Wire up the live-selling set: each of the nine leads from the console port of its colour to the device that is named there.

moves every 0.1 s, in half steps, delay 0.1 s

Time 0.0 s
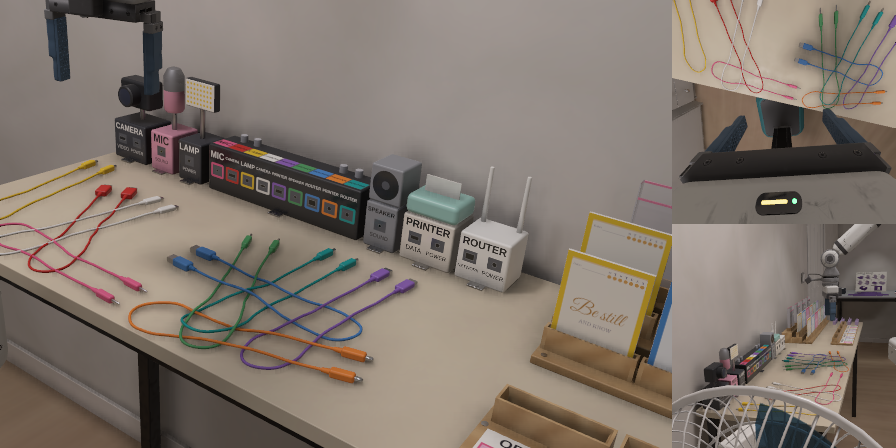C524 R431560472500600500596500473110e399447404

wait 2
R500498500
Re499506496
hold
Re495514491
Re495518488
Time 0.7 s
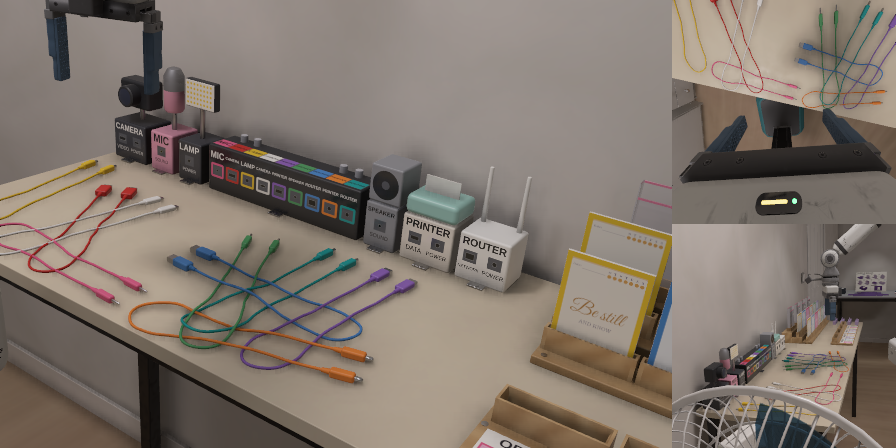C524 R431560472500600500596500473110e398449403

Re494522487
Re494522487
Re494524487
R500498500e492526485
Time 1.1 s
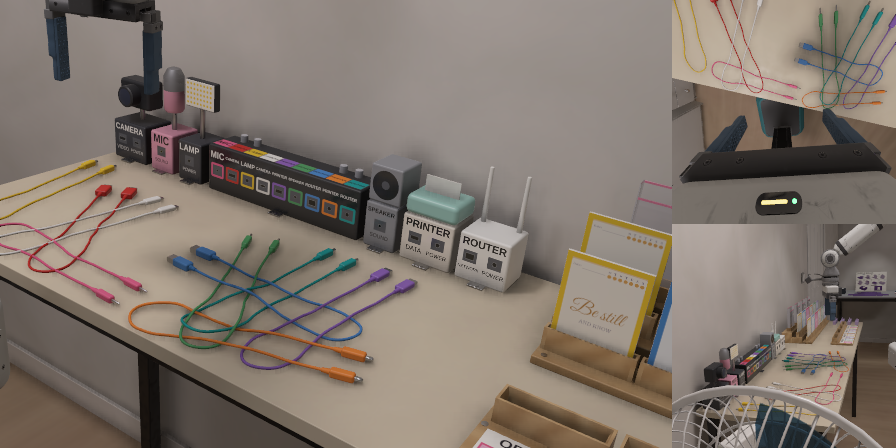C524 R431560472500600500596500473110e397453400

Re493530483
Re493534483
Re493536483
Re493536483
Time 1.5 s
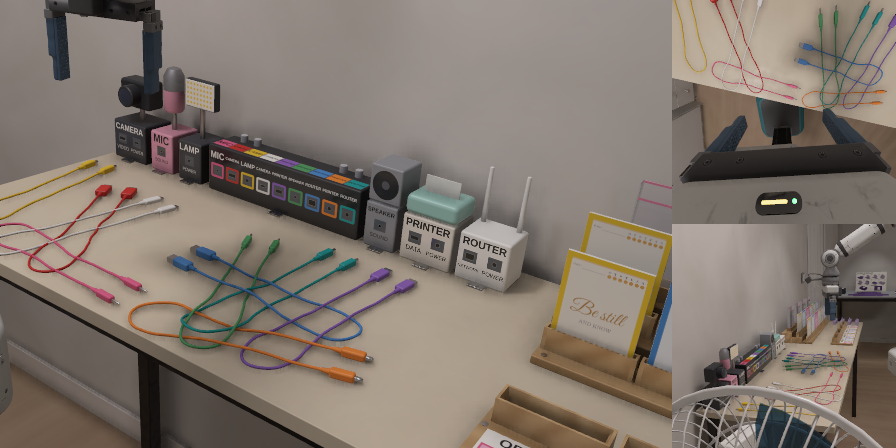C524 R431560472500600500596500473110e395460397

R500498500e491538484
Re492540485
Re492542485
Re492542485
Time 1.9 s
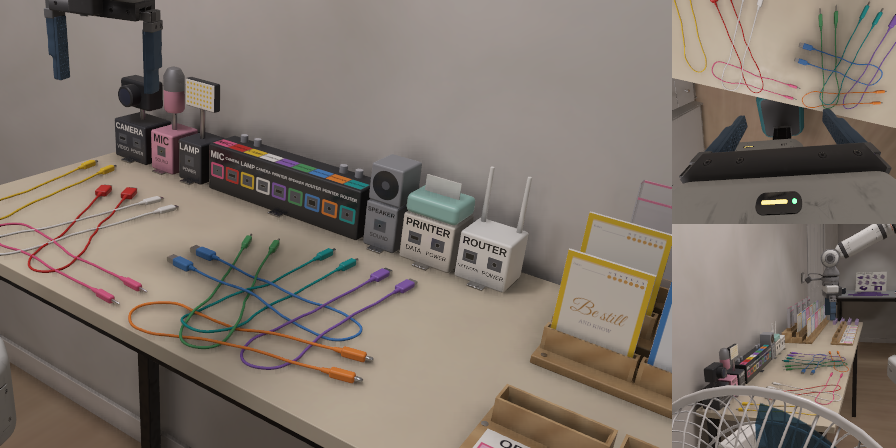C524 R431560472500600500596500473110e394469393

Re494542487
Re495542488
Re495542488
R500500497e495542488
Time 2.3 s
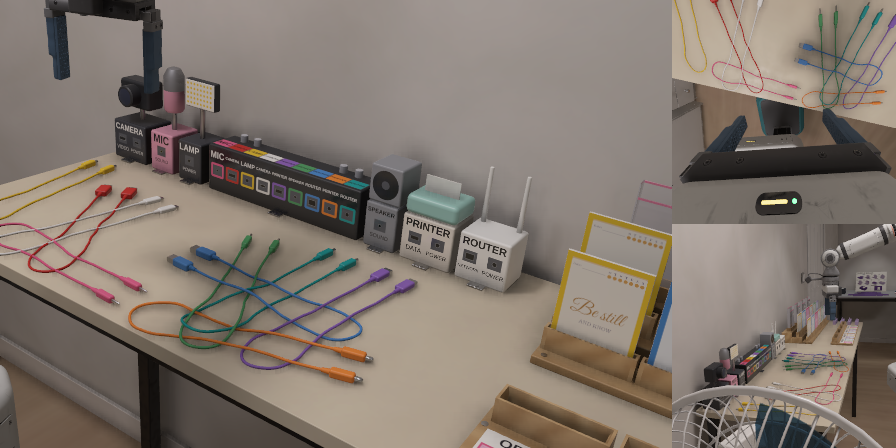C524 R431560472500600500596500473110e393478391

Re495542491
Re496542493
Re498542494
Re498542494
